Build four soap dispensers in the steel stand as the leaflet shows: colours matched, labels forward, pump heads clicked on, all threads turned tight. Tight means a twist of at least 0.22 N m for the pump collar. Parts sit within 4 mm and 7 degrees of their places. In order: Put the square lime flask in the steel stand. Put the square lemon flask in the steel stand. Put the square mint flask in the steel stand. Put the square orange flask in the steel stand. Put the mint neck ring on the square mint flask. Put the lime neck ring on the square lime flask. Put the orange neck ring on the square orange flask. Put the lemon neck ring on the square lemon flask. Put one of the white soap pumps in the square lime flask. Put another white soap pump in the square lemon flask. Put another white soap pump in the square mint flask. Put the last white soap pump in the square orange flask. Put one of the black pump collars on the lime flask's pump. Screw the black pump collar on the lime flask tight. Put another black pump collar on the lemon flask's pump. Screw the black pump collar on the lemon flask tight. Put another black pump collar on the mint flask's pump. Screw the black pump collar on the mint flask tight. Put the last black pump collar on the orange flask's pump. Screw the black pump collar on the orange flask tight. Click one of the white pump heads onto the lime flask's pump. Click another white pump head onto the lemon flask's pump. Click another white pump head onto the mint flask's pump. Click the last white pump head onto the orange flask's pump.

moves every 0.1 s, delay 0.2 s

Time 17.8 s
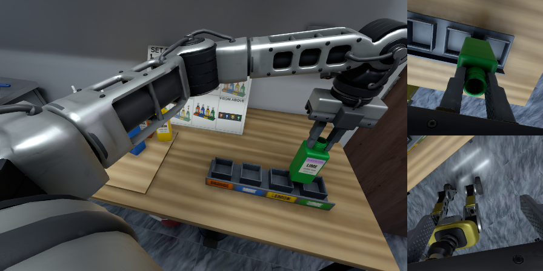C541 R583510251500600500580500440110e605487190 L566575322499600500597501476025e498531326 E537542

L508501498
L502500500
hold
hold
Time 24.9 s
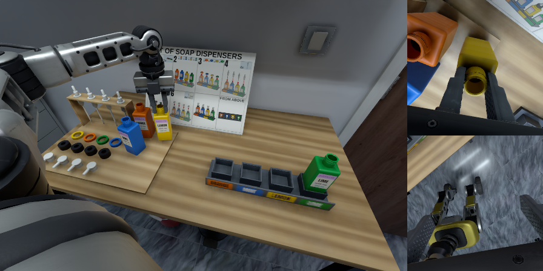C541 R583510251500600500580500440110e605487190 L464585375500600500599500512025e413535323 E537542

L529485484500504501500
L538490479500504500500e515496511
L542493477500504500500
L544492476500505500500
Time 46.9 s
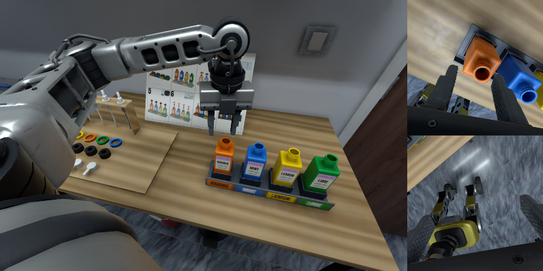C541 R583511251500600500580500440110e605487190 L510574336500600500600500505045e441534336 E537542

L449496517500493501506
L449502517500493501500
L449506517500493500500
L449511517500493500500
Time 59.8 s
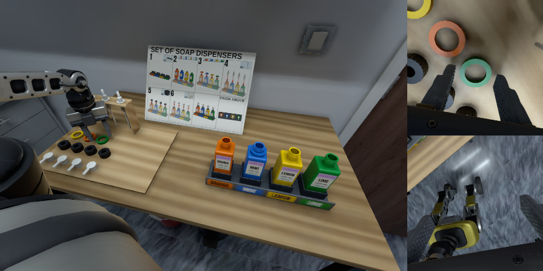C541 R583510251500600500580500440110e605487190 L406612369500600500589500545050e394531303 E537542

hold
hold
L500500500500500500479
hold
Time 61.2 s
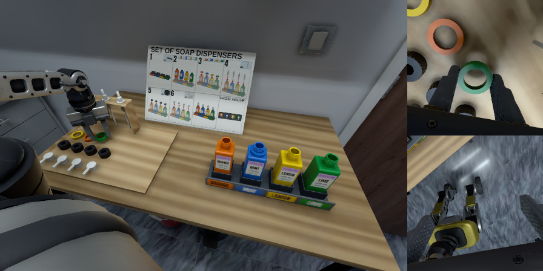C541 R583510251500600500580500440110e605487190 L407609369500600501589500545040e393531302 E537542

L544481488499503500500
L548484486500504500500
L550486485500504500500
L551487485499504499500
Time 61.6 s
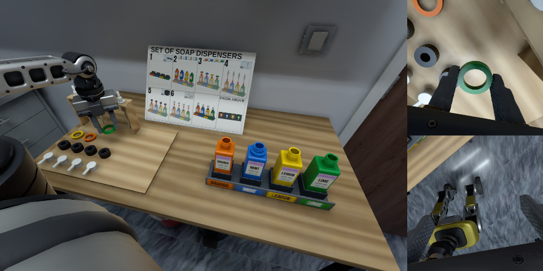C541 R583510251500600500580500440110e605487190 L422598365500600500591500542040e392531300 E537542

L550487486499504499500
L550487486500504500500
L550486485500504500500
L550486485500504499500
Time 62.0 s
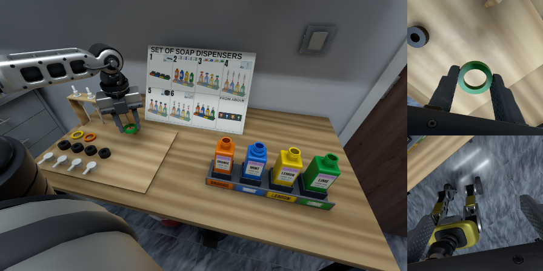C541 R583510251500600500580500440110e605487190 L444592358500600500593500537040e395531305 E537542

L550486486500504499500
L550487486499504500500
L551487485499504500500e531499529
L551487485500503500500e535496526
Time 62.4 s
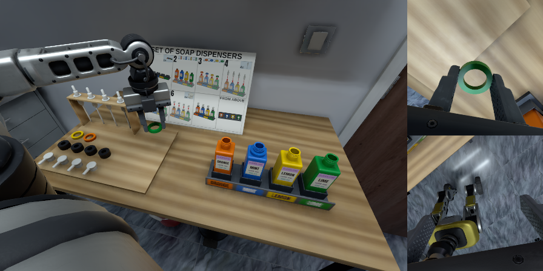C541 R583510251500600500580500440110e605487190 L466585352500600501595500531040e404533315 E537542

L550486486500503500500
L550487486500504500500
L550489485500504499500
L550491485500504499500
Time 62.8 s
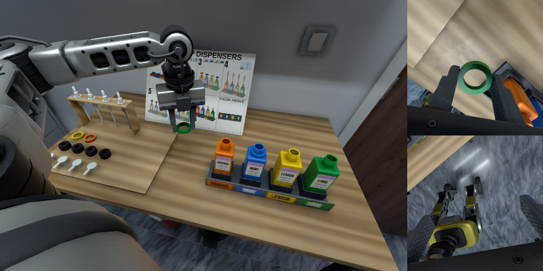C541 R583511251500600500580500440110e606487190 L489580345499600500597501526040e420533328 E537542

Re499500500 L551494485500504499500e548494515
L552496485500504500500
L552498485500504500500
L552499485500503499500
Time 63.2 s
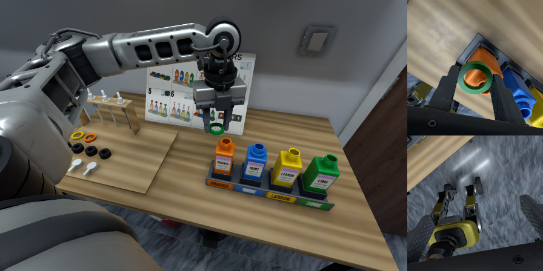C541 R583511251500600500580500440110e605487190 L511576339500600500598500520040e440531336 E537542

L551500485500503499500
L551500485500504499500
L552500485501504499500
L552499485501504500500
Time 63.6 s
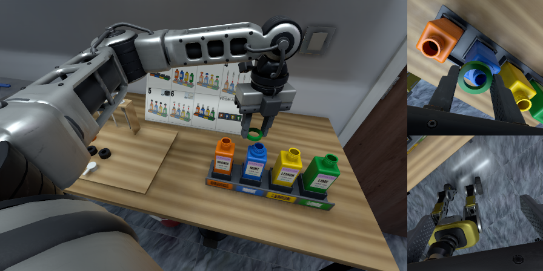C541 R583510251500600500580500440110e605487190 L532575333500600500599501515040e464530338 E537542

L552499485500504500500
L551499485500504499500
L547500487501504499500
L540500489501503499500
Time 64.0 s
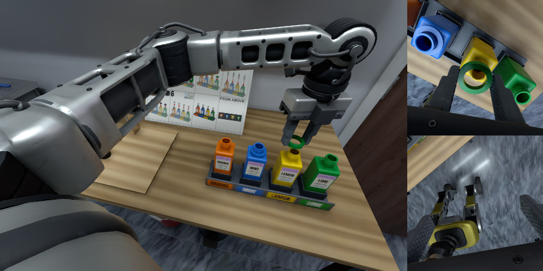C541 R583510251500600500580500440110e605487190 L558575325499600500600501509040e487529332 E537542

L528500492500502499500
L517500496
L508500499
hold
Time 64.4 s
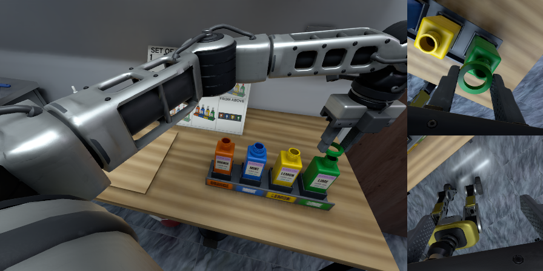C541 R583510251500600500580500440110e605487190 L574575320499600500600501504040e504528322 E537542

hold
hold
L500504500
L500508500
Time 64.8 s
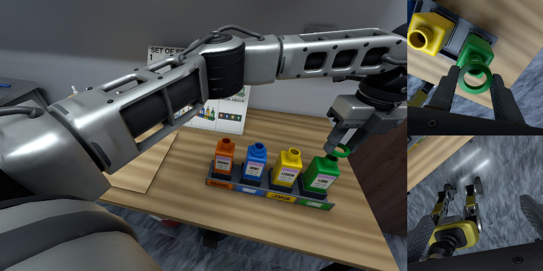C541 R583510251500600500580500440110e605487190 L577575320500600500600500504040e506528321 E537542

L499512500
L499515500
L499514500
L500511500
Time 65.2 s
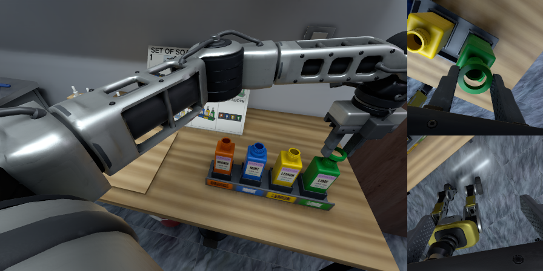C541 R583510251500600500580500440110e605487190 L577579320500600500600500504040e505529321 E537542

L500511500
L500511500
L500510500
L500508500
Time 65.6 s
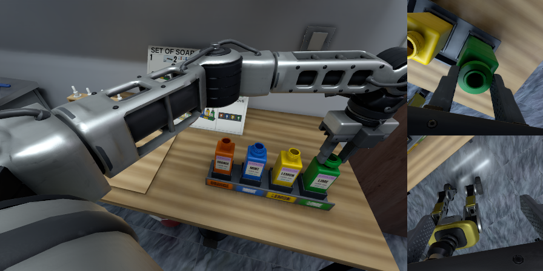C541 R583510251500600500580500440110e605487190 L577584320500600500600500504040e505532321 E537542

hold
L500501500
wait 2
L500501500500501500510
hold
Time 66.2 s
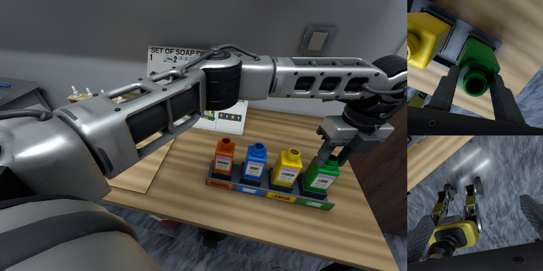C541 R583510251500600500580500440110e605487190 L577587320500600500600500504040e505534321 E537542

hold
hold
L500497500
L499491500
L495482502500499500500
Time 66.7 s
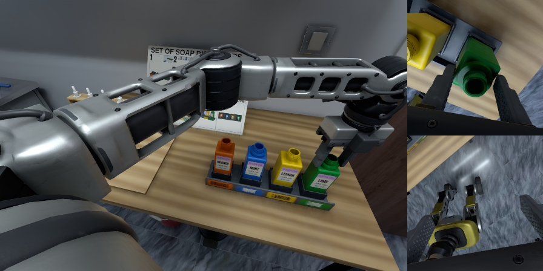C541 R583510251500600500580500440110e605487190 L577587320500600500600500503050e505534321 E537542

L487473504
L475470508500498500500
L462473511500497500500
L454478513500497500500
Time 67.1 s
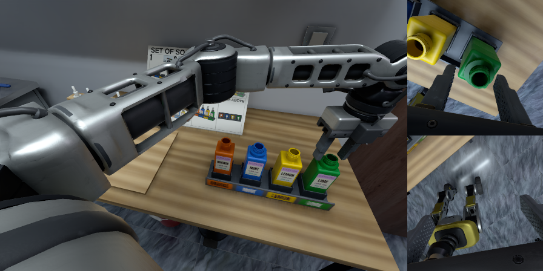C541 R583510251500600500580500440110e605487190 L574580320500600500600500504050e502530323 E537542

L451480514500497501500
L451482515499497501500
L451484514499497501500
L450486514500496500500
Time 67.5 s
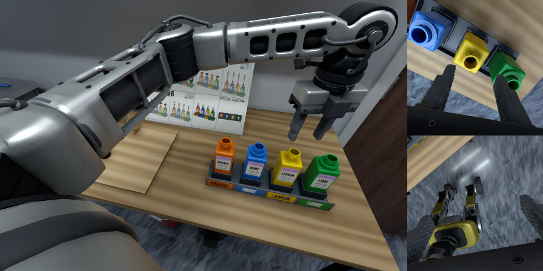C541 R583510251500600500580500440110e605487190 L555569326501600501600499508050e485526333 E537542

L449487515500496500500e452492506
L449488515499497501500e450488502
L449488515499497501500e450489498
L449490515500497501500
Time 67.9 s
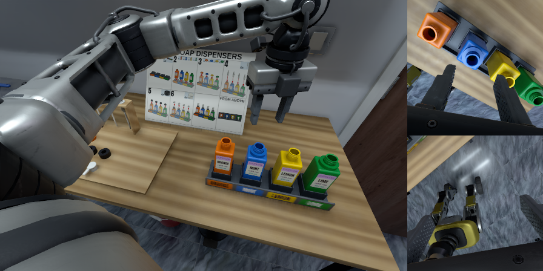C541 R583510251500600500580500440110e605487190 L533562332501600501599499514050e463523338 E537542

L449493515500497501500
L449496515499497500500
L448500515499496500500
L448504515500496501500
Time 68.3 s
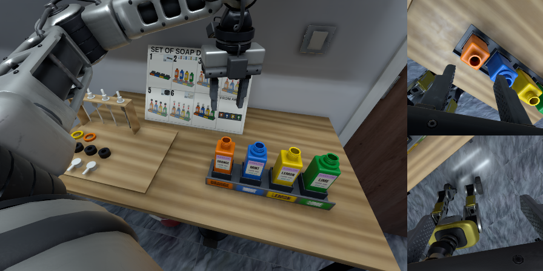C541 R583510251500600500580500440110e605486190 L511557339500600501598499518050e441521336 E537542

L449508515500496501500
L450511515500496501500
L450513514500497501500
L451514514500497500500
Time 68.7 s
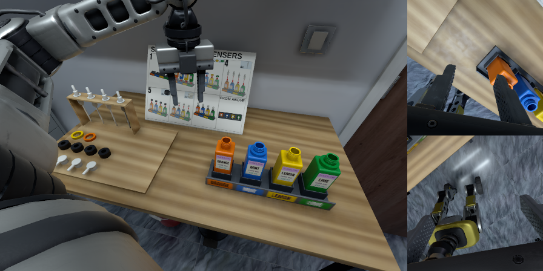C541 R583510251500600500580500440110e605486190 L488559345501600500597499524050e421526328 E537542

L451516514500497500500
L451517515500496501500
L452518514500496501500
L452519514500497500500
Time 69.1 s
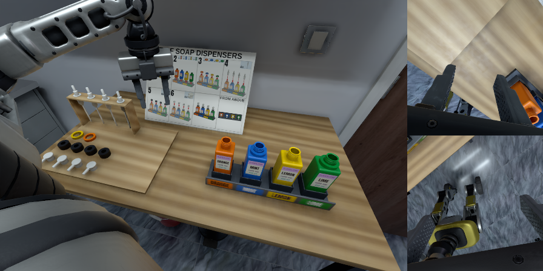C541 R583510251500600500580500440110e605486190 L465565351501600500596499529050e405530317 E537542

L453520514500497500500
L453522513500497500500
L453522513501497500500
L454523514501497501500
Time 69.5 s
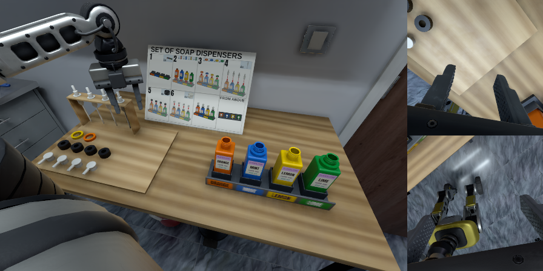C541 R583510251500600500580500440110e605486190 L444574358500600500594500534050e396532306 E537542

L454524514500497501500
Re500499500 L454524513500496500500e496503493
L455524513500496500500e497504495
L456526513501497500500
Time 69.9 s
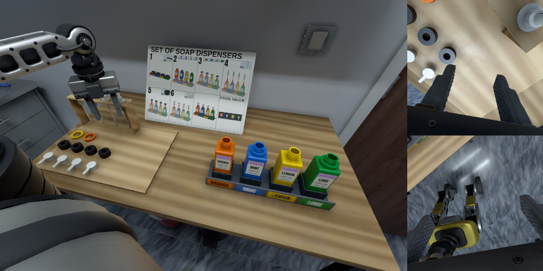C541 R583510251500600500580500440110e605486190 L423584363500600500592500538050e392531299 E537542

L457529512501497501500
L462530512500497501500
L469531510500498500500
L477526507
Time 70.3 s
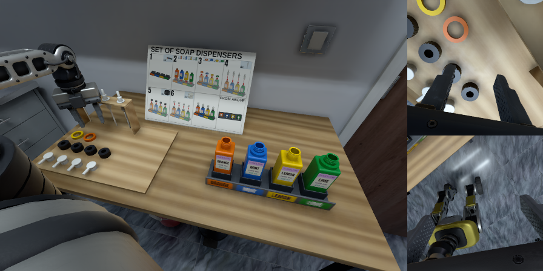C541 R583510251500600500580500440110e605486190 L403596369500600500590500543050e391532298 E537542

L487518505
L494510502
hold
L500500500500499500500
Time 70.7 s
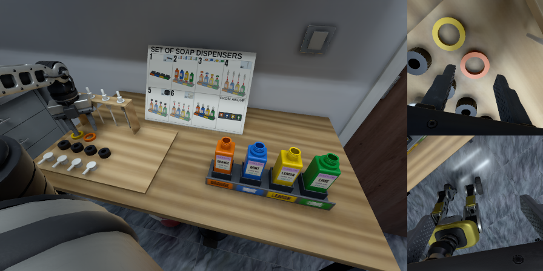C541 R583510251500600500580500440110e605486190 L392607372500600500589500545050e394533303 E537542

hold
hold
L501503500
L501507500
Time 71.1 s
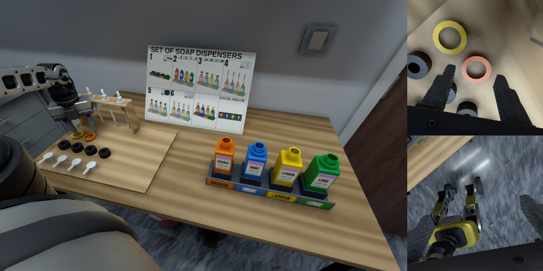C541 R583510251500600500580500440110e605486190 L392608372500600500589500545050e394533303 E537542

L500511500
L500514500
L500512500
L500508500
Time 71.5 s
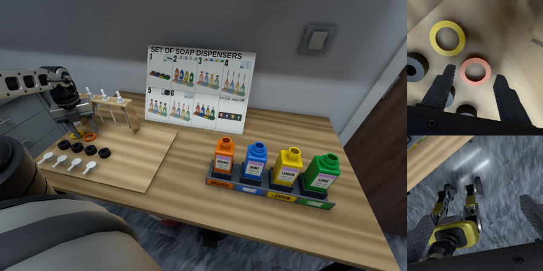C541 R583510251500600500580500440110e605486190 L392611372500600500589500545050e395533304 E537542

hold
hold
L500500500501500500479
hold
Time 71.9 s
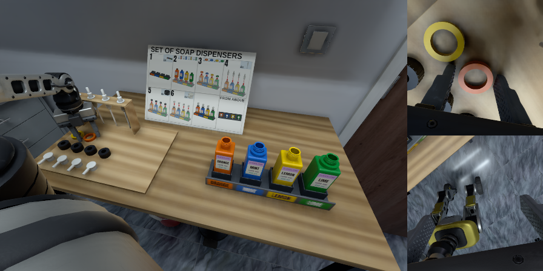C541 R583510251500600500580500440110e605486190 L392615372500600500589500545050e396533306 E537542

hold
hold
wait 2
L500494500
L502487500
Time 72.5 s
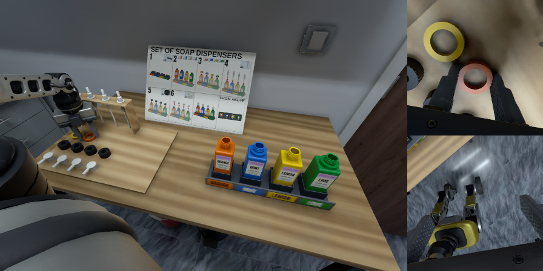C541 R583510251500600500580500440110e605486190 L392615372500600500589500545040e396533305 E537542

L508478498500501500500
L515470495
L526470492499502500500e491500487
L537476488499502500500e493501490
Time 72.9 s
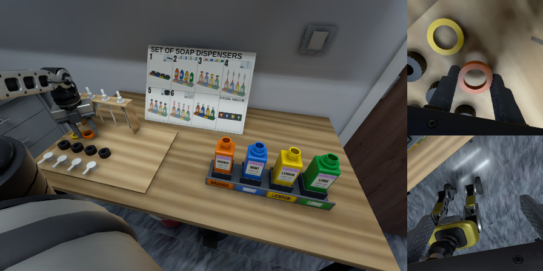C541 R583510251500600500580500440110e605486190 L393611372500600501589500545040e394532303 E537542

L544482486500504500500e496500493
L548485485500506500500e498499497
L549487485499507500500e501500502
L549489485499506499500e503501505
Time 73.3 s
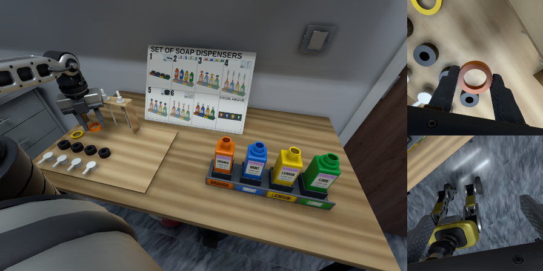C541 R583510251500600500580500440110e605486190 L409598367500600501591500541040e391532298 E537542

L550489485500505499500
L550488484500505500500
L549489484499505500500
L549489485499505499500
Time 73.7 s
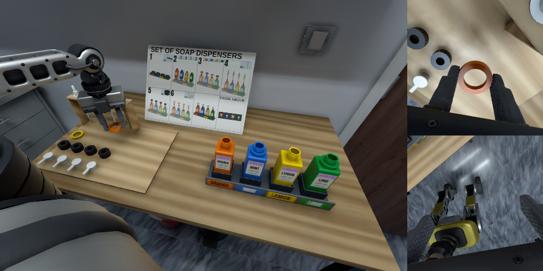C541 R583510251500600500580500440110e605486190 L431592360500600501595500533040e392532299 E537542

L549488485499505499500
L549488484500505500500
L549488484500505500500
L549488485500505500500
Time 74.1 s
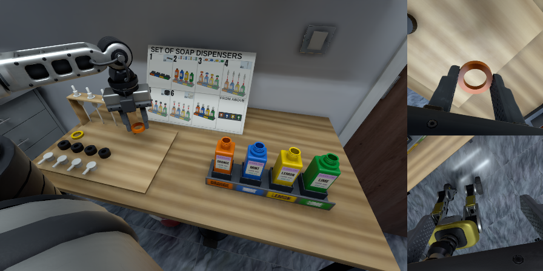C541 R583510251500600500580500440110e605486190 L450588354500600500596500526040e397532307 E537542

L549489485500505500500e528497528
Re500498499 L549489485500505499500e532494527
L549488484499506499500e536493526
L549488484500507500500
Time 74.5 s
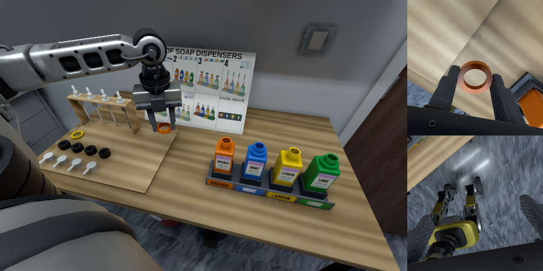C542 R583510251500600500580500440110e605486190 L474582347499600501598501518040e408532320 E537542

L550490485500506500500
L549491485500504499500
L544492486500504499500
L538494488500503499500
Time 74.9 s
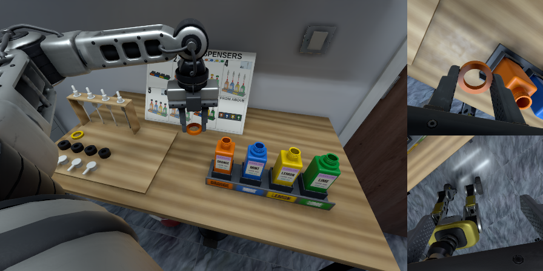C541 R583510251500600500580500440110e605486190 L497577340499600500600501509040e426529331 E537542

L527496492500502500500
L517498495500502500500
L508499498
hold
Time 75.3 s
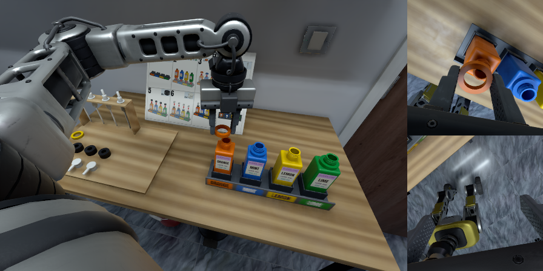C541 R583510251500600500580500440110e605486190 L513574335499600500600501504040e442527337 E537542

hold
L499504500
L500509499
L500513499e498502500
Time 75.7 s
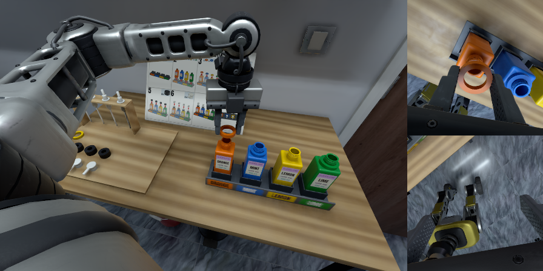C541 R583510251500600500580500440110e605486190 L515574334500600500600500503040e444527337 E537542

L500515500e498502500
L500513500
L499512500
L500511500
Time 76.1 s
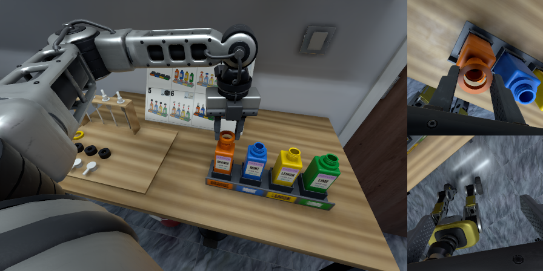C541 R583510251500600500580500440110e605486190 L515579334500600500600500503040e443529337 E537542

L500511500
L500510500
L500507500
L500504500
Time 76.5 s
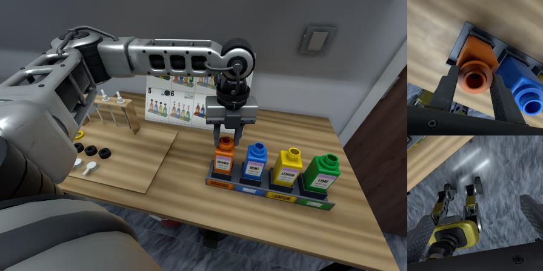C541 R583510251500600500580500440110e605486190 L515584334500600500600500503040e443531337 E537542

hold
hold
L500501500500500500510
hold
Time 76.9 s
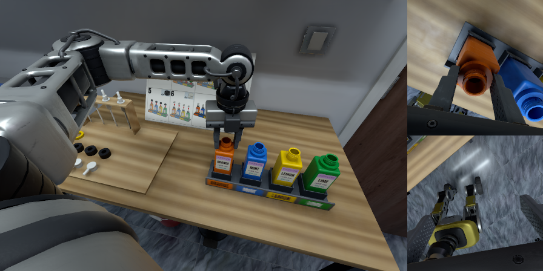C541 R583510251500600500580500440110e605486190 L515587334500600500600500503040e443532337 E537542

hold
hold
L500496500
L499491500
L494484502500499500500
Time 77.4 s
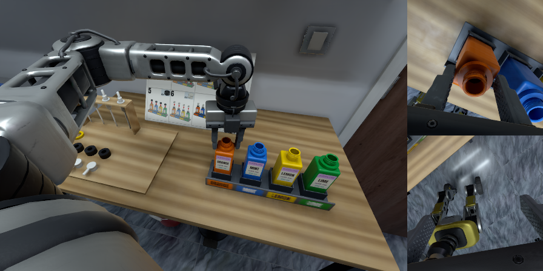C541 R583510251500600500580500440110e605486190 L515587334500600500600500503050e443532337 E537542

L487478505500498500500
L475480508500497500500
L461488512501496500500
L452497514501495501500
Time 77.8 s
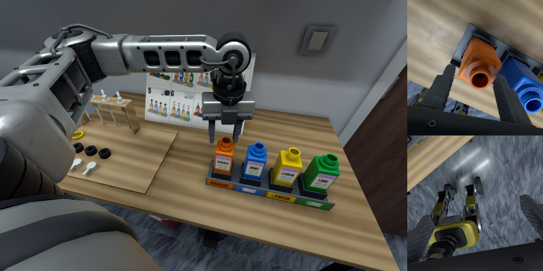C541 R583510251500600500580500440110e605486190 L512580335500600500600500505050e440530336 E537542

L449504515501493501500
L449508516501492501500
L450509516501493501500
L450510516501494501500
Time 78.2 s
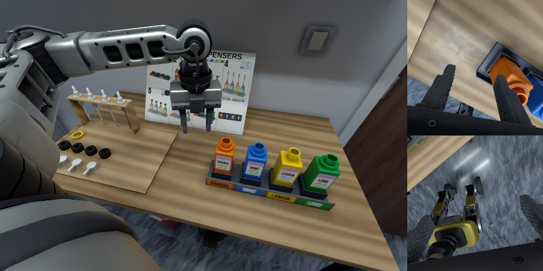C541 R583510251500600500580500440110e605486190 L493578341500600502599500513050e422530329 E537542

L450510516501494501500
L450510516501493500500
L450510515501493500500
L450510515501494501500
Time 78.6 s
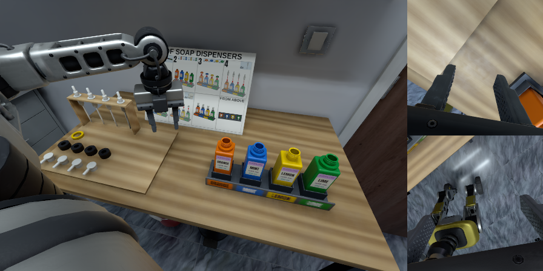C541 R583510251500600500580500440110e605486190 L473582347499600503598501522050e405532317 E537542

L450511516501494501500e482502476
Re500502501 L450511516501493501500e485504477
L450510515502493501500e487502479
L451509516502494501500e490500482
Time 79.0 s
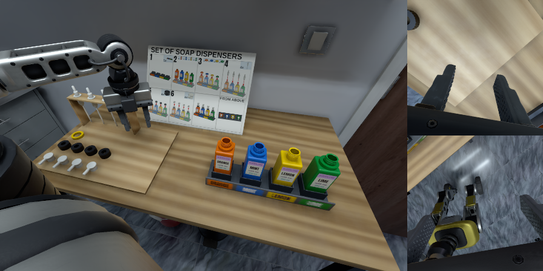C541 R583510251500600500580500440110e605487190 L450586354498600504595501531050e395532304 E537542

L450510515501494501500e492500486
L450510515501493500500e494500489
L450510516501493500500e495500492
L450510516501494501500e497500496
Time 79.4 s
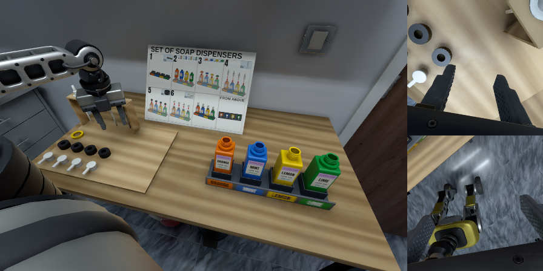C541 R583510251500600500580500440110e605486190 L425591361497600506591501542050e390532296 E537542

L450511515502494501500e499500500
L451512516502493501500e501500503
L451514516502492501500e504501508
Re501501500 L456517514501493501500e506502512
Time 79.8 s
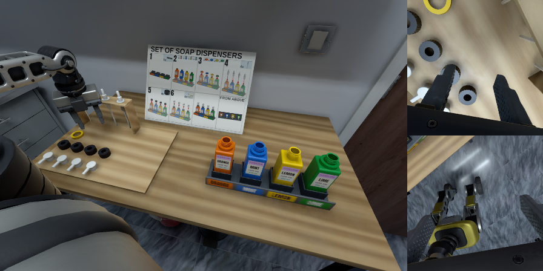C541 R583510251500600500580500440110e605486190 L403596368496600507586500551050e390532294 E537542

L463521512501496501500
L474520510501498501500
L484515506
L493509503501499500500
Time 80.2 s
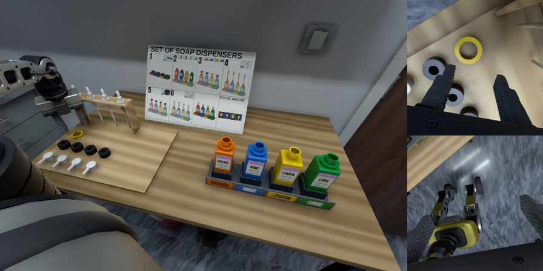C541 R583509251500600500580500440110e605486190 L383603374494600508581500559050e392533299 E537542

hold
hold
hold
hold
